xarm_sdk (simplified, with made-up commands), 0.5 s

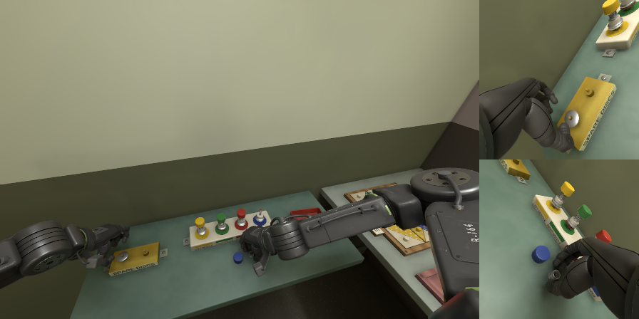R 423 -138 775, 0 0 -100, 92 39 0, 26, tips 13 20 104, 20 58 105, 5 59 106, -8 34 56, -18 33 50. L 504 217 817, 0 0 -100, -92 40 0, 23, tips 13 -14 90, 14 -64 92, 5 -37 62, -8 -34 55, -18 -33 50. Base. Camera 139 -23 1317, 80 -22 -56, -27 -96 0
right.set_servo_cartesian([423.3, -138.5, 775.4, -179.9, -0.2, 112.7])
right.set_gripper_position(271)
right.move_thumb(12.8, 20.2, 104.4)
right.move_index(19.5, 58.3, 105.2)
right.move_middle(5.1, 58.7, 105.5)
right.move_ring(-8.2, 33.9, 55.8)
right.move_little(-17.7, 33.1, 50.3)
left.set_servo_cartesian([504.0, 217.2, 817.1, 180.0, -0.1, -113.5])
left.set_gripper_position(245)
left.move_thumb(13.0, -14.4, 90.3)
left.move_index(13.5, -63.9, 91.9)
left.move_middle(5.1, -36.6, 62.2)
left.move_ring(-8.1, -34.1, 55.3)
left.move_little(-18.2, -33.2, 49.9)
base.move(0.0, 0.0, 0.0)

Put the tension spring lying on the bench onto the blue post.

right.set_servo_cartesian([423.4, -138.7, 774.7, -179.9, -0.2, 112.6])
right.set_gripper_position(135)
right.move_thumb(12.9, 26.6, 104.4)
right.move_index(19.5, 51.5, 105.2)
right.move_middle(5.1, 49.9, 105.6)
right.move_ring(-9.0, 33.9, 55.8)
right.move_little(-18.0, 33.1, 50.2)
left.set_servo_cartesian([503.9, 217.1, 817.2, 179.9, 0.0, -113.5])
left.set_gripper_position(251)
left.move_thumb(12.9, -13.8, 90.8)
left.move_middle(5.1, -36.7, 61.7)
left.move_ring(-8.1, -34.1, 55.4)
left.move_little(-18.1, -33.2, 49.9)
